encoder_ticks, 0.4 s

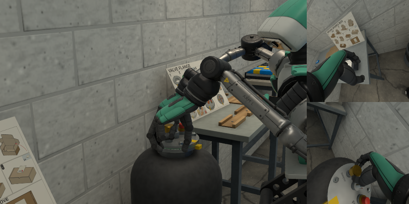R joints 122 52 -123 114 -108 44 -133, 520 -135 94, 0 0 -100, 91 41 0, 33, tips 16 23 124, 24 71 125, 6 71 125, -10 43 56, -22 42 51. L joints 136 114 -96 137 82 -91 31, 339 399 231, 0 -1 -100, -99 -17 1, 44, tips 15 -17 125, 24 -76 125, 6 -77 125, -10 -40 66, -22 -39 60. Torso joints 249. Base. Camera 90 1193 567, 34 -91 -26, -94 -34 -3
3438,2640,652,3343,824,2547,532,33,16,23,124,24,71,125,6,71,125,-10,43,56,-22,42,51,3592,3342,957,3606,2977,1018,2406,44,15,-17,125,24,-76,125,6,-77,125,-10,-40,66,-22,-39,60,249,0,0,2048

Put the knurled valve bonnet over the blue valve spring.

3437,2636,653,3342,822,2547,536,18,18,47,118,22,58,122,6,59,121,-11,44,55,-21,41,51,3592,3342,957,3606,2977,1018,2405,44,15,-17,125,24,-76,125,6,-77,125,-10,-40,67,-21,-40,59,249,0,0,2048
